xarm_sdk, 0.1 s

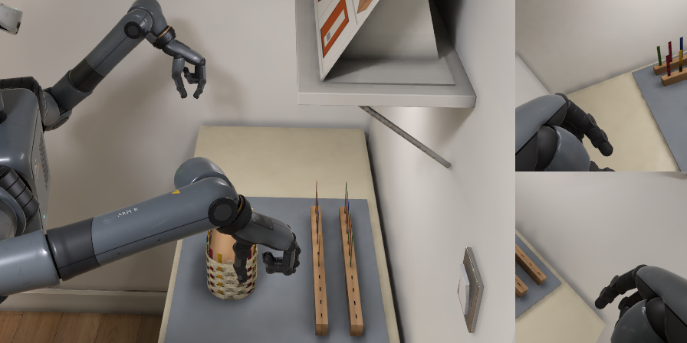R 517 -372 305, 0 -1 -100, 100 0 0, 45, tips 17 5 123, 27 88 125, 6 44 74, -13 40 67. L 460 408 251, -4 -23 -97, -100 -3 5, 5, tips 17 -32 124, 25 -61 125, 6 -44 75, -13 -40 67. Base. Camera 332 -1339 1134, 14 83 -54, 99 -17 0
right.set_servo_cartesian([517.0, -371.9, 305.3, 179.9, 0.3, 90.0])
right.set_gripper_position(397)
right.move_thumb(16.5, 4.7, 123.4)
right.move_index(27.3, 87.9, 124.9)
right.move_middle(5.6, 44.2, 74.4)
right.move_ring(-13.1, 40.4, 66.6)
left.set_servo_cartesian([459.9, 408.3, 251.2, 177.1, -13.1, -87.8])
left.set_gripper_position(41)
left.move_thumb(17.0, -31.5, 123.8)
left.move_index(24.8, -61.5, 124.8)
left.move_middle(5.6, -43.7, 75.1)
left.move_ring(-13.1, -40.3, 66.6)
base.move(0.0, 0.0, 0.0)

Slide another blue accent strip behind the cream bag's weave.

right.set_servo_cartesian([517.3, -372.0, 305.6, 179.9, 0.3, 90.0])
right.set_gripper_position(396)
right.move_thumb(16.7, 4.8, 123.4)
right.move_index(26.9, 88.1, 124.8)
right.move_middle(5.6, 44.2, 74.6)
right.move_ring(-13.3, 40.4, 66.7)
left.set_servo_cartesian([498.7, 365.1, 240.1, 174.5, -17.9, -86.1])
left.set_gripper_position(38)
left.move_thumb(17.1, -31.7, 124.0)
left.move_index(25.2, -61.6, 124.9)
left.move_middle(5.6, -43.8, 75.2)
left.move_ring(-13.2, -40.3, 66.4)
